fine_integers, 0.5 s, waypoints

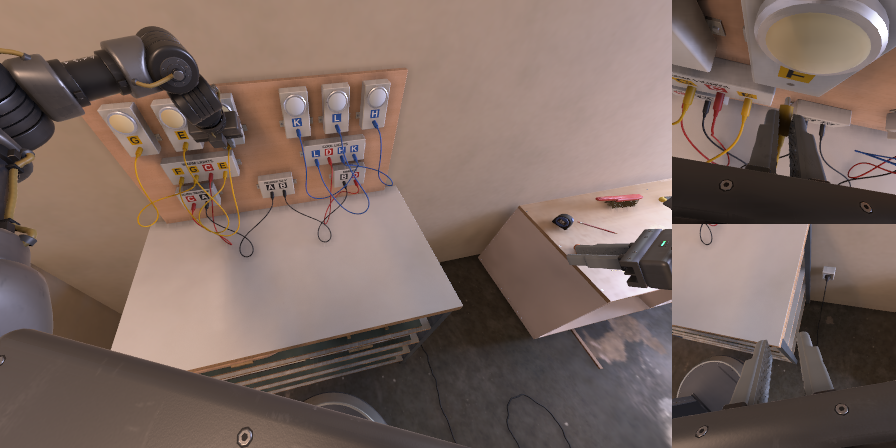R 488 -387 333, 44 48 -76, 74 -67 1, 25. L 670 443 350, 52 23 -82, 42 -91 1, 11. Base. Head 12 50. Camera 125 17 746, 63 14 -77, 21 -98 0
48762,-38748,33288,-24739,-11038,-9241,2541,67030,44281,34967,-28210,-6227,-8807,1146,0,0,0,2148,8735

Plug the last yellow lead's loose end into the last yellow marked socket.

48788,-38773,33265,-24739,-11037,-9240,2541,68196,44845,34950,-28205,-6225,-8813,0,-6,0,0,2146,8735
